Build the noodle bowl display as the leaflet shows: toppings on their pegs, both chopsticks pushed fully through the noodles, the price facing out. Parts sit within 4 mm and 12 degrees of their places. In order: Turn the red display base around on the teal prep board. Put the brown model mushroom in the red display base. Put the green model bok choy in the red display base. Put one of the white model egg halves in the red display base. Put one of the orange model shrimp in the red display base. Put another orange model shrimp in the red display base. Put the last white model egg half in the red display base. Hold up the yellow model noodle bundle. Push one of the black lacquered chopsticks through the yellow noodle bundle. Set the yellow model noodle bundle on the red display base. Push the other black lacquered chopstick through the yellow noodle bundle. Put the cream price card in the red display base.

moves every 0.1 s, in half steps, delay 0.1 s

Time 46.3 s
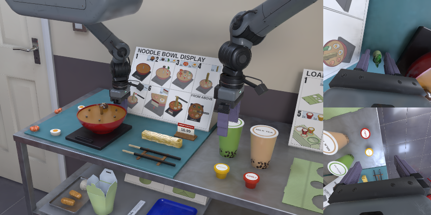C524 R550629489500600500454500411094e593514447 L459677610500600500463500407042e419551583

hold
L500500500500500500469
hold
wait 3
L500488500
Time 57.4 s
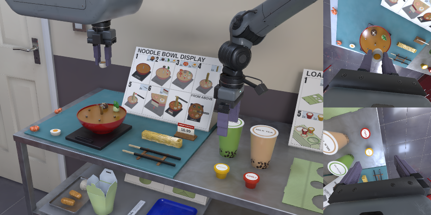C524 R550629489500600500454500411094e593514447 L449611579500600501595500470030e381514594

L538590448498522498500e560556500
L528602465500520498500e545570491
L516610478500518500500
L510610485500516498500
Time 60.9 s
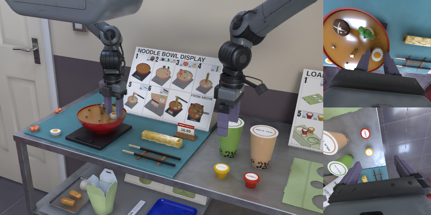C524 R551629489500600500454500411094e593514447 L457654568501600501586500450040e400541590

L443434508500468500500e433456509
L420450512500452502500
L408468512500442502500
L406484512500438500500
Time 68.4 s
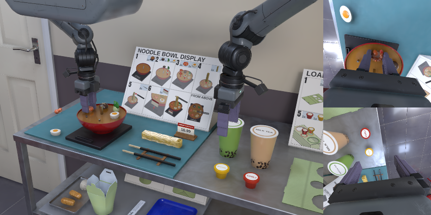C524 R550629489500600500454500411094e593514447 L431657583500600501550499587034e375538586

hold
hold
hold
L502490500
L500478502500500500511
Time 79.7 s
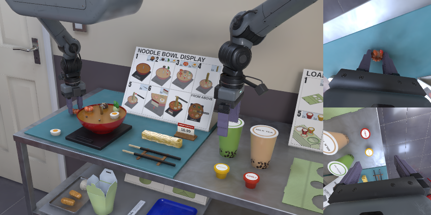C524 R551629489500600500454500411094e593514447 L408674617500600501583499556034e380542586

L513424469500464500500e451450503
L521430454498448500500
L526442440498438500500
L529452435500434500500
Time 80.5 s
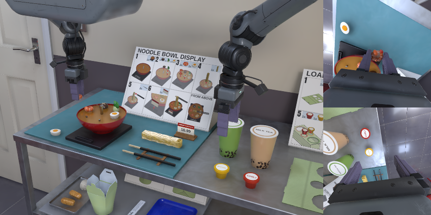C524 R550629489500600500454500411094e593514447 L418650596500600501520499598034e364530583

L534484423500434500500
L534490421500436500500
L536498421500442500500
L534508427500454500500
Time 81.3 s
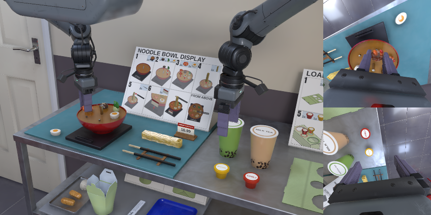C524 R550629489500600500454500411094e593514447 L431651568499600501450499586034e370540583

hold
L500502500
hold
hold
hold
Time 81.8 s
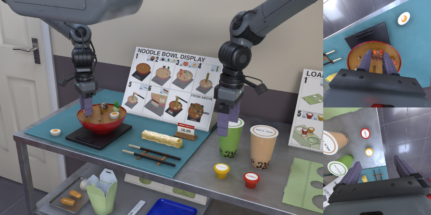C524 R550629489500600500454500411094e593514447 L431653568499600501449499586034e371542582

L500506500
L502510502502500500500
L502514500
L500516500e508502501
L498514500
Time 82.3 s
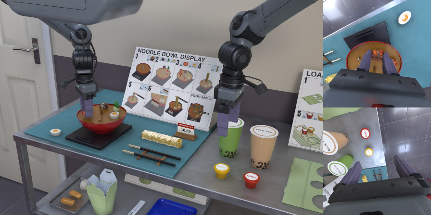C524 R550629489500600500454500411094e593514447 L432655568499600501449498586034e372543582

L498516500
L498518500
hold
hold
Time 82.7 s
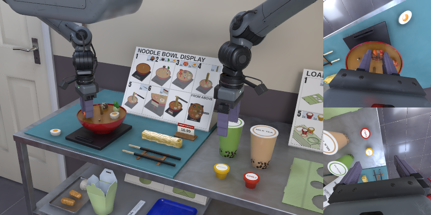C524 R550629489500600500454500411094e593514447 L431657568499600501449498586034e373543582

hold
L500502500500500500510
hold
hold
hold
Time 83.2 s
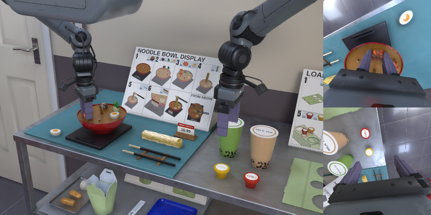C524 R550629489500600500454500411094e593514447 L431657568499600502450498586034e373543582

hold
hold
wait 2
L500490500
L498478502500502500506
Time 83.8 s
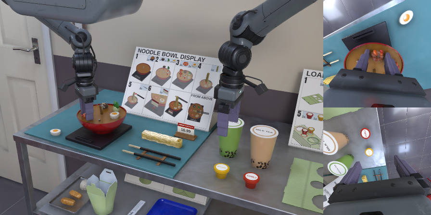C524 R550629489500600500454500411094e593514447 L431658568499600501450498586044e373543582

L488462503500504500500
L472454503500510500500
L441466504498528500500
L415488505498542500500
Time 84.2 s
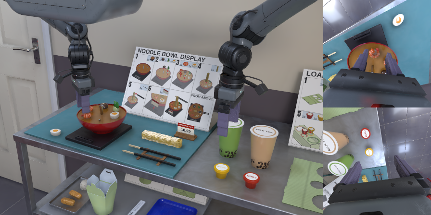C524 R551629489500600500454500411094e593514447 L427649568500600501456498590050e368539582

L403508506498550500500
L407524506500554500500
L419546506500552500500
L433562503498546500500
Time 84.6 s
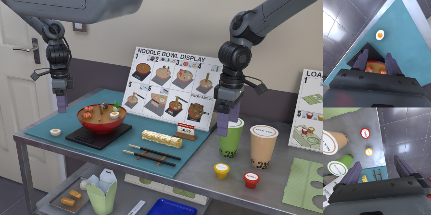C524 R550629489500600500454500411094e593514447 L406652569500600501492499600050e353531576

L462562502500530500500e508516501
L484554502500514500500
L498536502
L500516500
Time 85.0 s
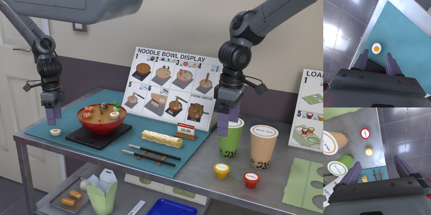C524 R551629489500600500454500411094e593514447 L399665570500600500512500599050e353534575

L500506500
hold
hold
hold
L498508498
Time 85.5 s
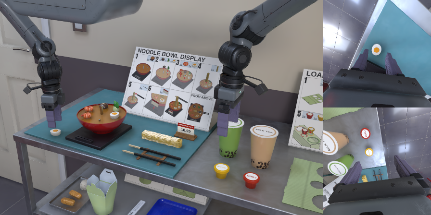C524 R550629489500600500454500411094e593514447 L399666570500600500511500599050e354535575

L498518498
L498536498
L500546498
L500536498
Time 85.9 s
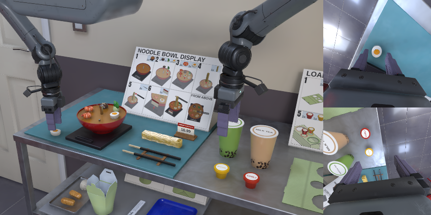C524 R550629489500600500454500411094e593514447 L399671570500600500511500599050e356538575

L500520500
hold
hold
L502500500502500500460
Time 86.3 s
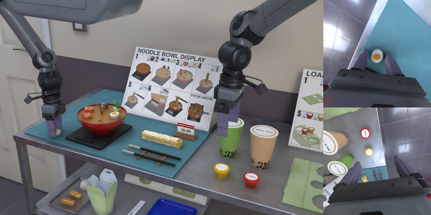C524 R550629489500600500454500411094e593514447 L399676569500600500511500599050e359542575

L500500500500500500460
L500500498500502500460
hold
L500500500500500500500
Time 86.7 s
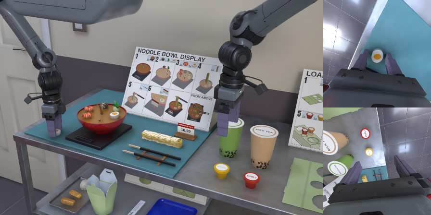C524 R550629489500600500454500411094e593514447 L399676569500600500512500599050e359542575

L500500500500500500460
hold
hold
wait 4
L500490500
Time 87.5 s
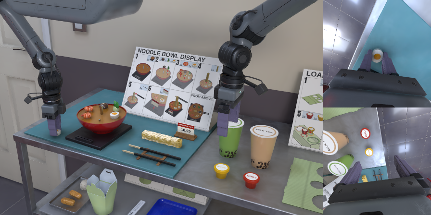C524 R550629489500600500454500411094e593514447 L399676569500600501512500599031e359542575

L500474500500502500500
L504452500500516500500
L508434499500536500500
L519432496500560500500e485456508
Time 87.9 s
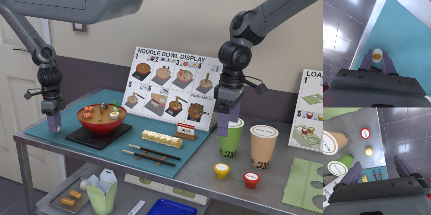C524 R550629489500600500454500411094e593514447 L399670569500600501517500598030e356538575

L527438495500580500500e497462514
L533448493500590500500
L535454492500592502500
L539462490500594502500
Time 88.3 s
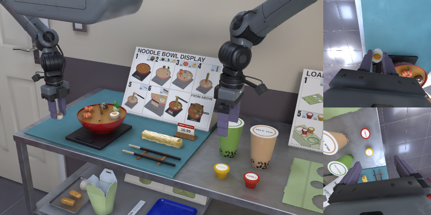C524 R551629489500600500454500411094e593514447 L405656568500600501567499574030e354530577

L543466492500594500500
L545470491500594500500e530492523
L547474491500596500500e537494526
L549478491500596500500e541496526
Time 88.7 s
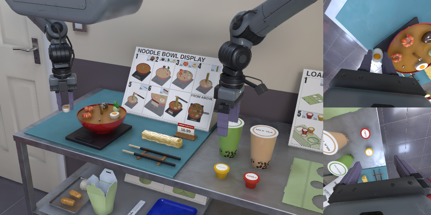C524 R550629489500600500454500411094e593514447 L414648566500600501599499511030e359528581

L547480489498594500500e546498525
L551484489500594500500e553498528
L553488490500594500500e560500526
L556490488500592500500e566500525
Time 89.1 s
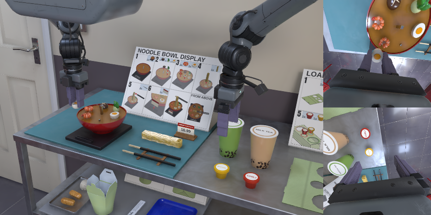C524 R550629489500600500454500411094e593514447 L425644564501600500581499442030e369527587

L560496486500590500500e562512519
L562506486500586500500e563522513
L560518486498578500500e569520511
L545532491498552498500e558518506
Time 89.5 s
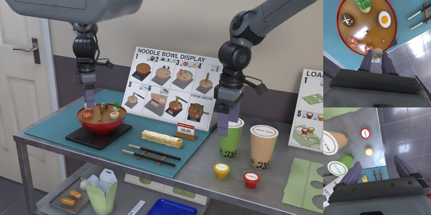C524 R550629489500600500454500411094e593514447 L437644561501600500526499403030e383530591

L527544495500524498500e540524498
L510538497500508500500e521524494
L502522498
L500508502
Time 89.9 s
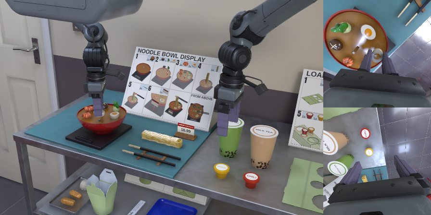C524 R550629489500600500454500411094e593514447 L444651560501600499500499400031e393535592

hold
L500500500
hold
hold
hold
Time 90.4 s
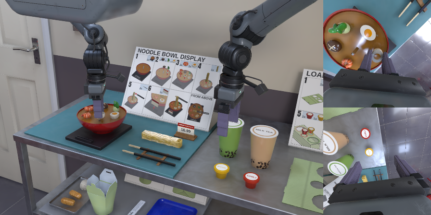C524 R550629489500600500454500411094e593514447 L444653560501600499500499400031e393535591

L500506500
L498510500502500500500
L498514500
L500516500
L500514500
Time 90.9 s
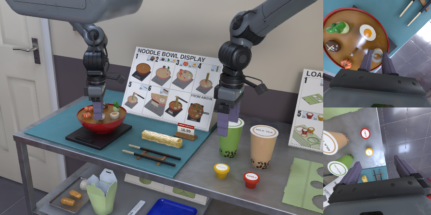C524 R550629489500600500454500411094e593514447 L444655560501600499501499400031e394537591

L500510500
L500506500
hold
hold
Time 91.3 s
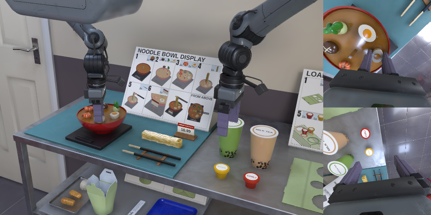C524 R550629489500600500454500411094e593514447 L444657560501600499500499400031e394538590

L500502500500500500510
hold
hold
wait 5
L500490500
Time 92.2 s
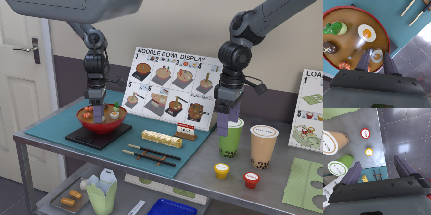C524 R550629489500600500454500411094e593514447 L444657560501600499500499400041e394538590

L502478500500500500522
L520466498
L543464494500504500500
L575470492500512500500
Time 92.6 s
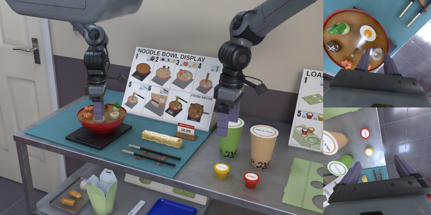C524 R550629489500600500454500411094e593514447 L445653560501600499500499400041e395536591

L600482488500518500500
L612492486500524500500
L614500486500526502500e614504484
L612506488502528502500
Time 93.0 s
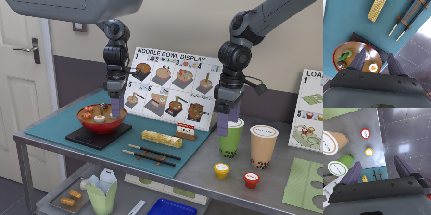C524 R551629489500600500454500411094e593514447 L466648558501600499487499401063e413537591

L612510488502528500500
L610516485500528500500
L610522485500526500500
L606534487500524500500
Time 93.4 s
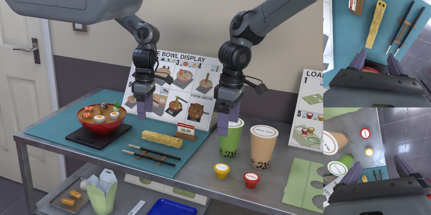C524 R550629489500600500454500411094e593514447 L490651555500600499467499406063e437538583

L592546489500518500500
L559552492502510498500
L526552497502504498500
L506536503
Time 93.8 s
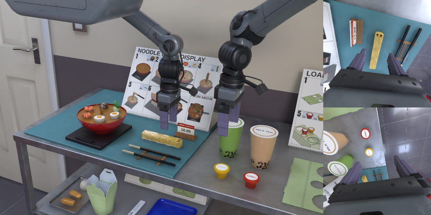C524 R551629489500600500454500411094e593514447 L510660552500600499454499411063e454544569

L500518502
hold
hold
L500500502
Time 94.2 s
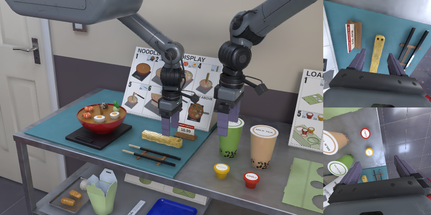C524 R550629489500600500454500411094e593514447 L511665552500600500454500411063e456547565

hold
L500502500
L498512498
L496524498
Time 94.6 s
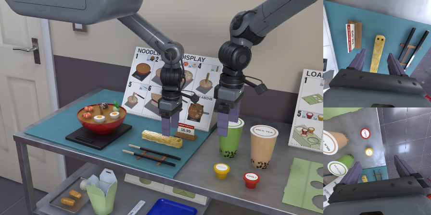C524 R550629489500600500454500411094e593514447 L511665553500600500454500411063e456547565

L498544498e499534468
L500558500e501546452
L498548498e502536460
L500526500e500520478
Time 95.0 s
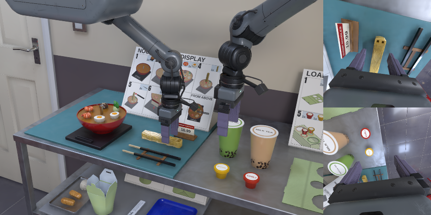C524 R550629489500600500454500411094e593514447 L510674552500600500454500411063e456554558

L502510502
hold
hold
L498500500500500500460
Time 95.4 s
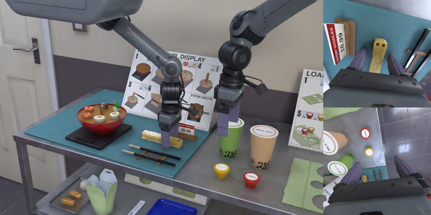C524 R550629489500600500454500411094e593514447 L510678552500600500454500411063e456557555

L498500502500500500460
L500500500500500500460
hold
L500500500500500500460
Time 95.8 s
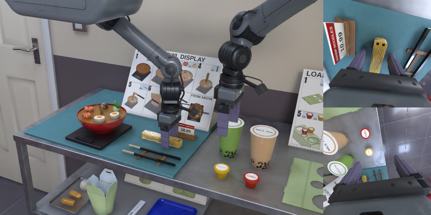C524 R550629489500600500454500411094e593514447 L510678552500600500454500411059e456557555

L500500500500500500460
L500500500500500500470
hold
hold
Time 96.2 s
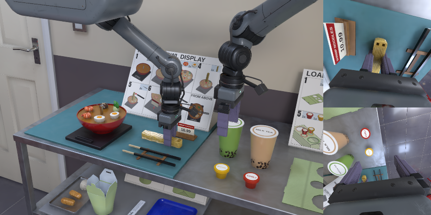C524 R550629489500600500454500411094e593514447 L510678552500600500454500411025e456557555

hold
hold
hold
L500490500
L500476500
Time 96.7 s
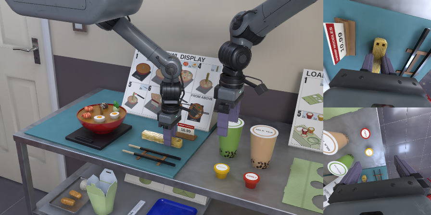C524 R550629489500600500454500411094e593514447 L510677552500600500454500411024e456557555

L498446504
L493418505498500500500
L483406508495500491500
L473406509488500481500
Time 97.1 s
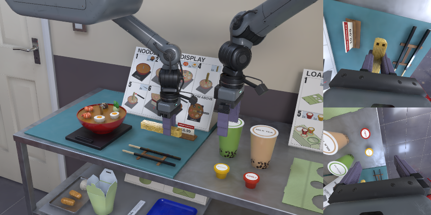C524 R551629489500600500454500411094e593514447 L509664553502600499454500411024e453551565

L463412512481502470500
L460420514478502459500
L454428513475500455500
R498500500500500500460 L452434515473500453500
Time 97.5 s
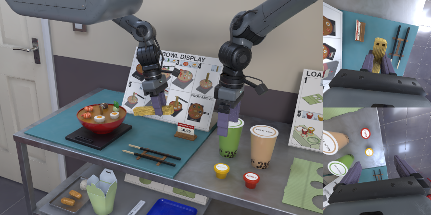C524 R550629489500600500454500411094e593514447 L501645555526595486453500412024e428541586

R493502507500500500460 L450438517473502451500
R482506516500500500460e497516524 L446442516471502449500
R462510538500500498460e495538548 L444446520471500449500
R440512556500500498460e488550579 L441448522471500449500
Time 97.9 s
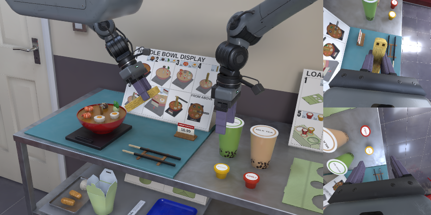C524 R548630492500600500454500411066e593516449 L490632558558575468452499412024e392537591

R426518573500500500473e476548610 L437452526473502449500
R421524578e465542625 L433454527473502449500
R419532578e453544622 L429458527473500451500
R422542574e442548609 L423462526473500453500
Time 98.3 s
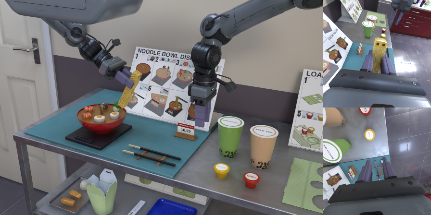C524 R531634508500600500454500411032e588526471 L476621564580541456451499413024e369536584

R428558569e438552590 L418464530475502455500
R437574562e434558572 L412470533478502458500
R453590545e439562546 L408482533485500470500
R471596527e447560527 L411496529490500483500
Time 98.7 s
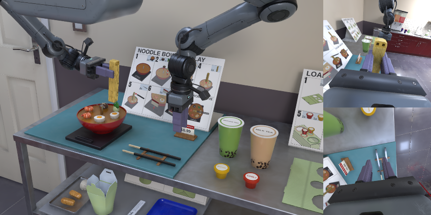C524 R516649522500600500454500411032e574538492 L458614570587506451451500413024e359539577

R487584513e461550510 L437514522495500491500
R497562506e476534501 L469528511
R504538500e486518499 L490524503
R502518498502502500500 L498514502
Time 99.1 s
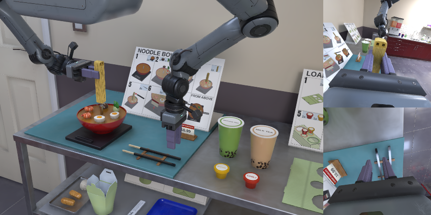C524 R513665525500600500454500411032e564548496 L447617574587500451451500413024e356543573

hold
R502500500 L500502500
hold
hold
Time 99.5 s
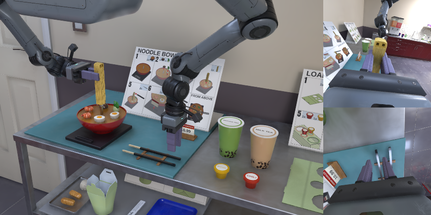C524 R513667525500600500453500412032e564550495 L446618574587500451451500413024e357544572

L500504500
L500508500500500498500
L500512500
L500516500
